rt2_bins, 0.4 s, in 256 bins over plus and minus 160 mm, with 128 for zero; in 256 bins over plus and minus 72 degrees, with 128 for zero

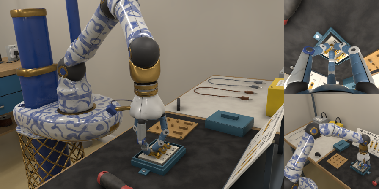R 540 -184 49, 0 0 -100, -21 98 0, 15, tips 0 -16 147, 14 8 146, -13 8 147. Base. Camera 900 -715 402, -55 78 -31, 83 56 -5

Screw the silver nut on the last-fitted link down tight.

0 128 128 128 128 128 127 241 128 132 128 126 127 128 131 126 129 128 128 128
